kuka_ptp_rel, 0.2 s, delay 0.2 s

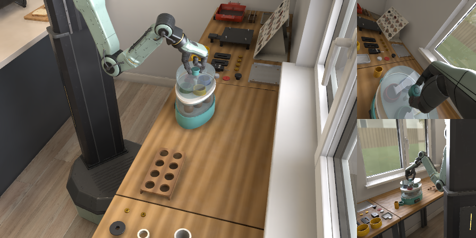R joints -29 11 126 26 -105 -26, 428 308 226, -3 3 -100, 35 94 2, 13, tips 20 35 148, 21 80 150, 8 54 76, -14 52 67. Torso joints 727. Base. Camera 1420 -423 957, -65 42 -63, 55 83 -1

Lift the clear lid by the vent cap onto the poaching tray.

PTP_REL {A1 0.04, A2 -0.32, A3 -0.36, A4 -0.05, A5 0.58, A6 -0.33}
GRIP(0.0)
